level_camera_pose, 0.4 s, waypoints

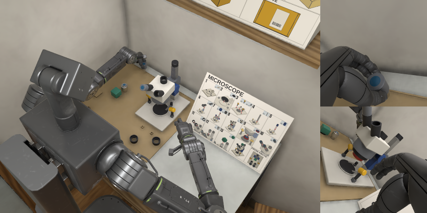R 77 1123 751, -7 91 42, -16 -42 89, 64, tips 12 1 105, 20 77 105, 6 78 106, -8 34 56, -18 33 50. L -96 1203 1255, 34 94 1, 0 1 -100, 23, tips 13 -21 105, 20 -56 105, 5 -57 105, -8 -35 48, -18 -35 43. Base. Camera 1278, 0 78 62, 100 0 0
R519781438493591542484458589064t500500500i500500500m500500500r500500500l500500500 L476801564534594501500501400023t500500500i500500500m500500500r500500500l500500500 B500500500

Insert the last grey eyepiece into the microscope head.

Rt500501500l500500499 L479793556534594505487510401008t501484496i499505498m500508497r500499499
